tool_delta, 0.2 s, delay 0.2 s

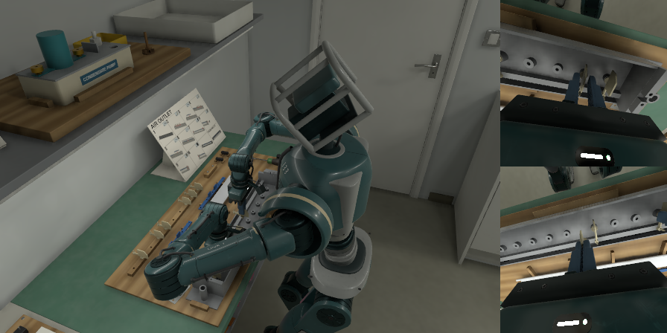R -55 892 985, 0 100 0, -38 0 -93, 2. L -125 954 814, 1 100 0, -38 0 -93, 16. Base. Camera 1828, -2 58 82, 100 3 0

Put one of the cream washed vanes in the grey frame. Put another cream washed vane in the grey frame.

R500500500500500500498 L486498463500500500501 B500500500
